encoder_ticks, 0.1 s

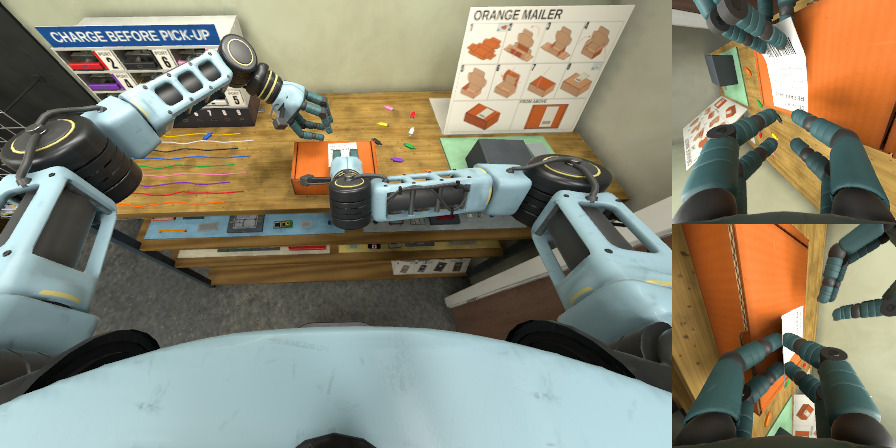R joints 72 27 -93 121 12 -94 94, 504 -30 940, 85 -1 -53, 53 -1 85, 0, tips 19 -7 131, 19 5 131, -19 6 131, -19 -6 131. L joints 84 24 -86 57 128 -65 -72, 604 19 970, 0 -74 -67, 7 67 -74, 14, tips 18 15 131, 19 -15 131, -19 -15 131, -19 15 131. Torso joints 670. Base. Camera 119 -1 1351, 48 -1 -88, -2 -100 0
2863,2350,985,3422,2185,980,3120,0,19,-7,131,19,5,131,-19,6,131,-19,-6,131,3003,2324,1066,2698,3507,1311,1224,14,18,15,131,19,-15,131,-19,-15,131,-19,15,131,670,0,0,2048

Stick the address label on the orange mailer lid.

2863,2350,985,3421,2184,981,3120,0,19,-3,129,19,-5,127,-19,-3,127,-19,2,127,2991,2242,1068,2639,3492,1329,1231,14,18,15,131,19,-15,131,-19,-16,131,-19,16,131,670,0,0,2048
